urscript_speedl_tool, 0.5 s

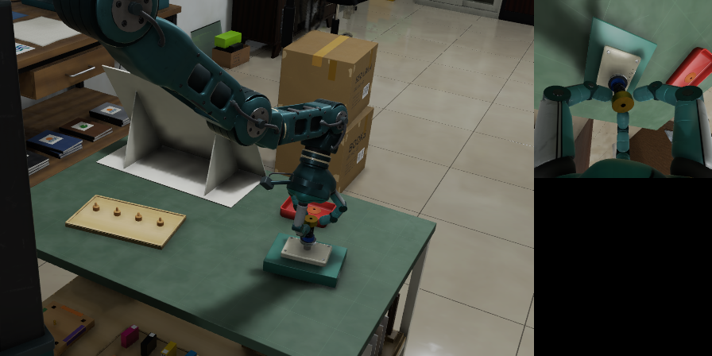R 151 767 1230, 10 98 18, 45 -21 87, 34, tips 0 -25 136, 22 13 136, -22 13 136. Base. Camera 871, 4 47 88, 100 -7 0

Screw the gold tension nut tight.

speedl(in_tool([0.007, -0.003, -0.001, -0.01, 0.47, -2.16]), a=5)
rq_move(195)
set_thumb([0.000, -0.002, 0.001])
set_index([0.002, 0.001, 0.000])
set_middle([0.000, 0.000, 0.000])
set_base([0.000, 0.000, 0.000])
